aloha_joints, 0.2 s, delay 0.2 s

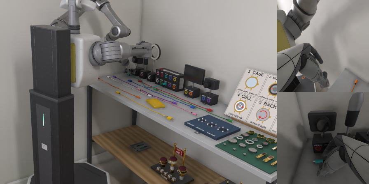R joints 85 14 -83 61 -139 60 -51, 775 133 26, 33 47 -82, 81 -58 0, 11, tips 16 31 122, 18 70 123, 7 47 81, -11 43 72. L joints 132 26 -107 114 -46 100 58, 348 79 257, 40 41 -82, 72 -69 0, 17, tips 16 -27 122, 18 -74 123, 7 -47 80, -11 -44 71. Torso joints 635. Base. Camera -1124 -1238 655, 79 53 -32, 57 -82 6
[2.299, 0.450, -1.861, 1.988, -0.804, 1.737, 1.012, 0.16, 0.016, -0.027, 0.122, 0.018, -0.074, 0.123, 0.007, -0.047, 0.080, -0.011, -0.044, 0.071, 1.485, 0.252, -1.447, 1.063, -2.434, 1.055, -0.894, 0.11, 0.016, 0.031, 0.122, 0.018, 0.070, 0.123, 0.007, 0.047, 0.081, -0.011, 0.043, 0.072, 0.635, 0.000, 0.000, 0.000]

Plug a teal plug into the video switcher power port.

[2.297, 0.451, -1.863, 1.984, -0.807, 1.738, 1.008, 0.16, 0.016, -0.027, 0.122, 0.018, -0.074, 0.123, 0.007, -0.047, 0.079, -0.011, -0.044, 0.071, 1.458, 0.184, -1.449, 0.943, -2.457, 1.014, -0.895, 0.11, 0.016, 0.031, 0.122, 0.017, 0.070, 0.123, 0.007, 0.047, 0.081, -0.011, 0.043, 0.071, 0.635, 0.000, 0.000, 0.000]
